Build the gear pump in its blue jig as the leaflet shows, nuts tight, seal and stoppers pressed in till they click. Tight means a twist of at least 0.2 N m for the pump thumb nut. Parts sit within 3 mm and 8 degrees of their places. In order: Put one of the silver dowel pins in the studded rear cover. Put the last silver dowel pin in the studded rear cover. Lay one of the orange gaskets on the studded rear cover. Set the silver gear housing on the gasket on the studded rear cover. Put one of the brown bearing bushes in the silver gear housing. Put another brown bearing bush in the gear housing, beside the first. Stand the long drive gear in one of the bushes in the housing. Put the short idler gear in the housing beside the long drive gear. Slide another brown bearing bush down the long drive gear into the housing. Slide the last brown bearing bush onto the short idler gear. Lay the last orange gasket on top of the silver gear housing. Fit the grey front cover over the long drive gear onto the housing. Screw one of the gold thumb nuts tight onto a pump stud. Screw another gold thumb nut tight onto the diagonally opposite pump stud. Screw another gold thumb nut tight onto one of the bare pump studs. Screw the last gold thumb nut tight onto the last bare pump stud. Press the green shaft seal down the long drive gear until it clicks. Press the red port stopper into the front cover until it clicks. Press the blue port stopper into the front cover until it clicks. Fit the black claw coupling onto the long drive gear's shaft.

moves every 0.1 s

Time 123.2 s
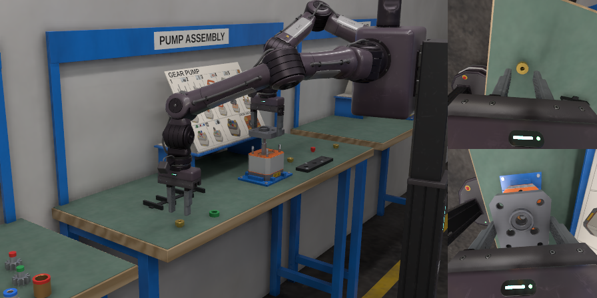C515 R538611714500600500421500561092e587511763 L470641603500600500412500547039e539540596

R503495502 L504497502
hold
R503495501
hold
hold
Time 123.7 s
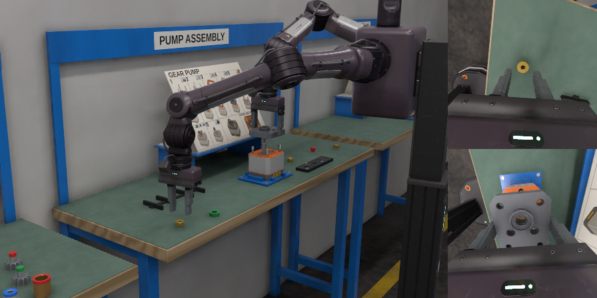C515 R539611714500600500421500561092e588511764 L470641603500600500412499547039e540540596

R501500501
R501504501
R502504500
R502502500
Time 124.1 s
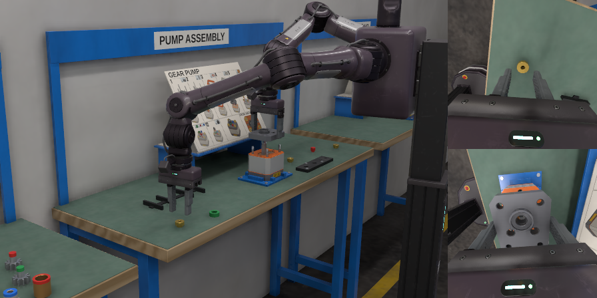C515 R538613714500600500421500561092e587512763 L470641603500600500412500547039e540540596

R502503500
R502504501
R502504501
R502503501
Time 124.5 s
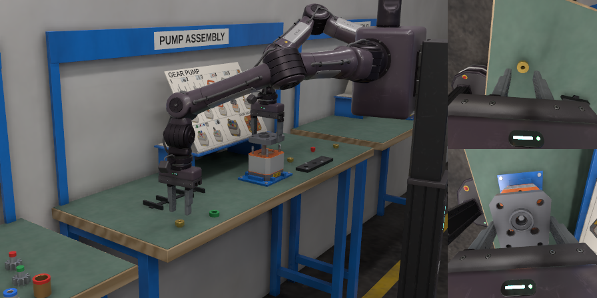C515 R538617714500600500421500561092e586514763 L470641603500600500412499547039e540540596

R502503500
R502503500
R502503500
R502502500
